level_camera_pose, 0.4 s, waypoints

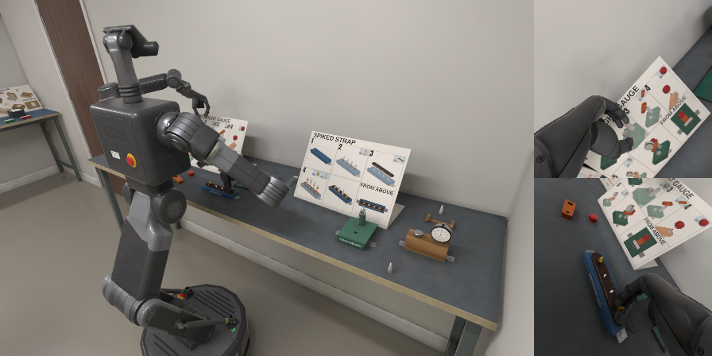R -225 659 1213, -1 100 0, -5 0 100, 6, tips 14 35 124, 24 55 125, 6 58 125, -10 43 56, -22 41 51. L -364 396 1542, 0 100 0, -78 0 -62, 25, tips 15 -27 124, 24 -67 126, 6 -66 125, -10 -40 66, -21 -39 60. Base. Camera 699, -3 45 89, 100 7 0
R444665553499600500495500600006t500500500i500500500m500500500r500500500l500500500 L409599636500600500422500438025t500500500i500500500m500500500r500500500l500500500 B500500500

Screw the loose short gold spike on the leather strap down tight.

R444665554500600501571499570000t502509497i499495498m500495498l501499501 L409599636500600500422500438024
